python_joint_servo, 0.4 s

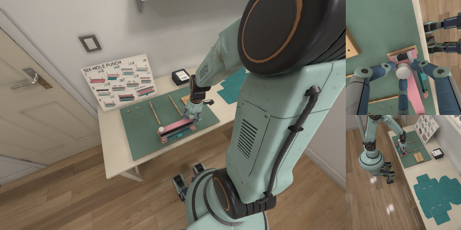R joints 14 9 129 5 33 -149, 328 -85 899, 0 0 -100, -66 75 0, 35, tips 0 -26 147, 22 13 146, -22 12 147. Torso joints 233. Base. Head -26 56. Camera 39 179 1469, 51 -25 -83, -44 -90 0
arm.servo_j([0.245, 0.155, 2.251, 0.082, 0.573, -2.604])
arm.gripper.move(0.035)
arm.move_thumb(0.000, -0.026, 0.147)
arm.move_index(0.022, 0.013, 0.146)
arm.move_middle(-0.022, 0.012, 0.147)
torso.move(0.233)
base.move(0.000, 0.000, 0.000)
head.move(-0.453, 0.974)

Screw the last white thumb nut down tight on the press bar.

arm.servo_j([0.246, 0.156, 2.249, 0.084, 0.574, -2.943])
arm.move_thumb(0.000, -0.026, 0.146)
